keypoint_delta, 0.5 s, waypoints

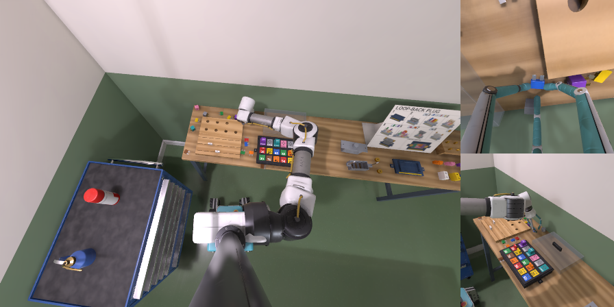R 124 1072 695, 11 94 32, -67 -17 72, 27, tips 0 -22 199, 18 12 199, -15 8 198. Base. Camera 1082, 0 93 36, 100 0 0

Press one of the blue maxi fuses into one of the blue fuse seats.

R505469498492497508514503486t500503499i496495499m501500500 B500500500
